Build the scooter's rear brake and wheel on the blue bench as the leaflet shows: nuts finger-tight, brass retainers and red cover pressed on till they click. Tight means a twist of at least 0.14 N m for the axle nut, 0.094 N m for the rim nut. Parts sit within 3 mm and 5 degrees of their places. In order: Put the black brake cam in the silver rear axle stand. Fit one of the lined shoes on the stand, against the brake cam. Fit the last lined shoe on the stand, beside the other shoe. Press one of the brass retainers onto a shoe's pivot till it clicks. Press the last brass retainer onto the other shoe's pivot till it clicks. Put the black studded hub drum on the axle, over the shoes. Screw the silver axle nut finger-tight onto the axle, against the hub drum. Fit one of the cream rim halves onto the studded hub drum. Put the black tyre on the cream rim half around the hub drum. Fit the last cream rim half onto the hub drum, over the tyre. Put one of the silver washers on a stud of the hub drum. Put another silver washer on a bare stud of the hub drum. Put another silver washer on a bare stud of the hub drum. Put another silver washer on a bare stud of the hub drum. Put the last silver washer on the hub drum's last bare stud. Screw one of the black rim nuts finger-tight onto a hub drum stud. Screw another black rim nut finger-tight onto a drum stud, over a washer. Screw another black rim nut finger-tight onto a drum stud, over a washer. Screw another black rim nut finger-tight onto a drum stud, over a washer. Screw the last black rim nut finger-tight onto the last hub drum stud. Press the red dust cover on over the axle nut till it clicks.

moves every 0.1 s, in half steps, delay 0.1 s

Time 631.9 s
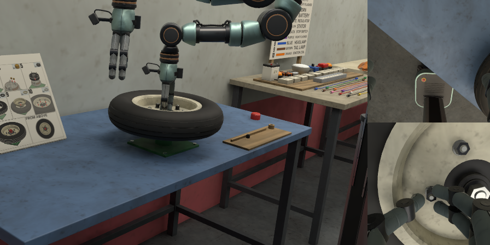C516 R495592629501600500488500599010t500486645i512513646m488513647e574519631 L466550553500600500500500600126t500575645i512426647m488426647e544492537

R504498500498384500500
R504498502500384502500
R504498502500382502500
R504498502500382500500
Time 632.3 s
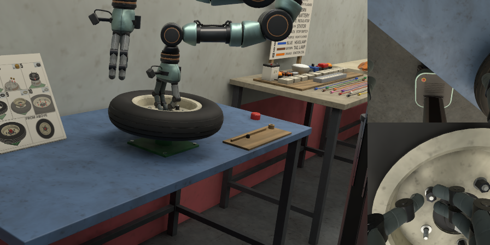C516 R496592629500600500418500557010t500486645i512513646m488513647e575520631 L466550553500600500500500600126t500575645i512426647m488426647e544492537

R502496504500384500500i500500501
R502496504500382500500
R502498502500382500500
R502498502500382500500
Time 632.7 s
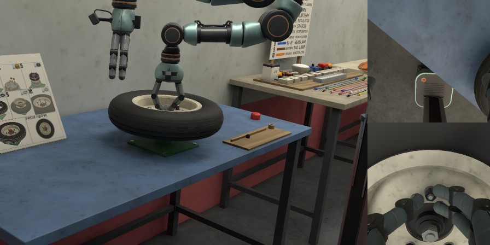C516 R496592630500600500402500478010t500486645i512513647m488513647e574520631 L466550553500600500500500600126t500575645i512426647m488426647e544491537

R500498502500380500500
R500496502500382500500
R500498502500380500500
R500498500498382500500
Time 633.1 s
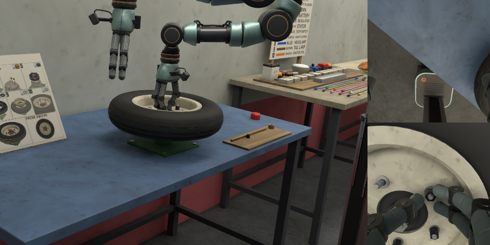C516 R495592630500600500451500413010t500486645i512513647m488513647e574520632 L466550553500600500500500600126t500575645i512426647m488426647e544491537

R500498500498380500500
R500498500500384500500
R500498498500384500500
R498498496500380502500
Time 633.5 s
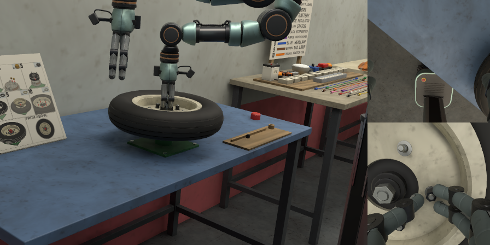C516 R495592630501600500532500405010t500486645i512513647m488513647e573519632 L466550553500600500500500600126t500575645i512426647m488426647e544492537

R498498496500382502500
R500502496500384500500
R502506496500390500500
R502510498500428500500
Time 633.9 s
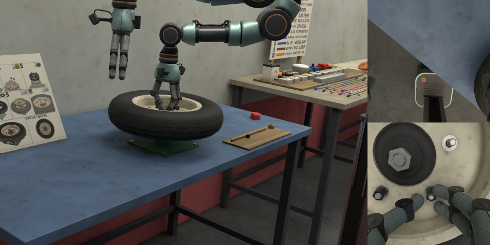C516 R494593630501600500592499461010t500486645i512513647m488513647e573519632 L466550553500600500500500600126t500575645i512426647m488426647e544492537

R502512500500470500500t500503500i500497500m500497500
Rt500503499i500497499m500497499
Rt500507497i500493497m500494498
Rt500510495i500491496m500492496
